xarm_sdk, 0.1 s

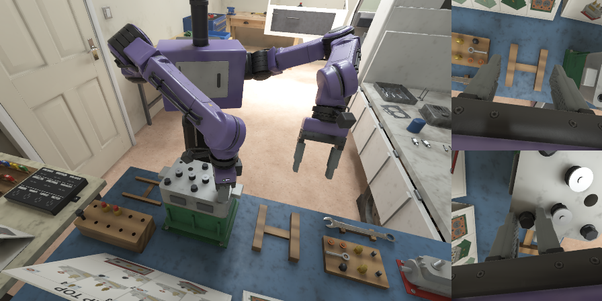R 565 17 231, 0 0 -100, -100 0 0, 26. L 608 234 339, 42 -19 -89, -41 -91 0, 68. Base. Camera 928 -45 701, -75 14 -65, 15 99 3
right.set_servo_cartesian([565.3, 17.3, 231.0, 179.9, 0.1, -89.8])
right.set_gripper_position(236)
left.set_servo_cartesian([607.8, 233.9, 339.4, -179.8, -27.1, -24.5])
left.set_gripper_position(614)
base.move(0.0, 0.0, 0.0)

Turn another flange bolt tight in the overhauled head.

right.set_servo_cartesian([565.4, 17.5, 230.9, 179.9, 0.1, -58.2])
left.set_servo_cartesian([607.7, 233.8, 339.1, -179.8, -27.1, -24.5])
